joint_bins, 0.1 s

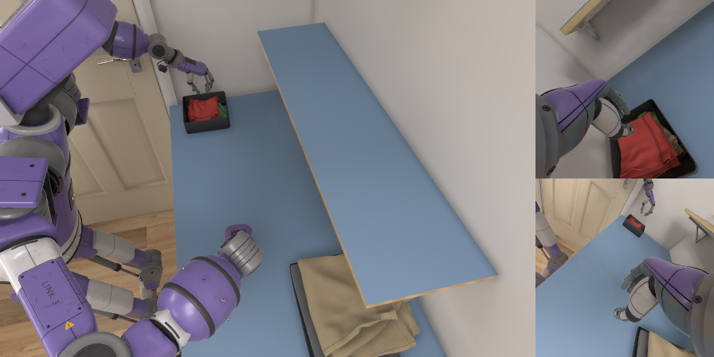R joints 94 68 -87 109 -71 54 124, 414 -196 913, 0 0 -100, 7 100 0, 39, tips 15 20 124, 21 74 125, 4 74 125, -13 75 122. L joints 114 102 -112 100 90 -28 -5, 403 524 915, 7 0 -100, -100 2 -7, 20, tips 15 -29 124, 21 -64 125, 4 -65 125, -12 -65 122. Torso joints 453. Base. Camera 416 -625 1700, 13 64 -76, 97 -23 -3

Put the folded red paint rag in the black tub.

128 128 128 128 128 128 128 106 128 128 128 128 128 128 128 128 128 128 128 128 128 131 131 132 126 125 130 55 128 128 128 128 128 128 128 128 128 128 128 128 128 128 128 128
